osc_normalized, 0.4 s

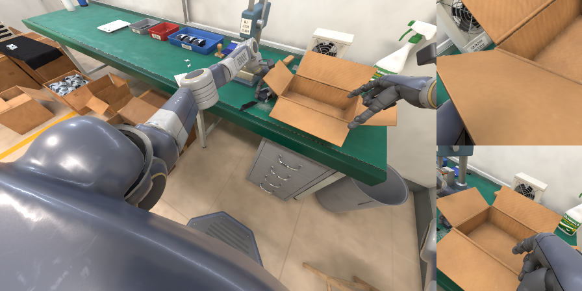R 547 -107 203, 2 33 -94, 98 18 8, 72, tips 15 -12 123, 15 105 124, 7 43 75, -10 40 66, -22 39 60. L 753 174 16, -9 -22 -97, -91 40 -1, 96, tips 15 19 118, 21 -112 120, 4 -108 124, -12 -105 122, -27 -101 104. Camera 93 38 479, 46 30 -83, 54 -84 0

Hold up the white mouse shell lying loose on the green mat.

[0.002, 0.027, -0.016, -0.004, -0.016, 0.028, -0.29, 0.001, 0.054, 0.012, -0.005, -0.095, 0.009, 0.000, 0.000, 0.000, 0.000, 0.000, 0.000, 0.000, 0.000, 0.000, 0.001, 0.010, 0.010, 0.000, 0.000, 0.000, -1.00, -0.005, 0.014, -0.004, 0.000, 0.000, 0.000, 0.003, 0.006, 0.001, 0.000, 0.000, 0.000, 0.000, 0.000, 0.000]
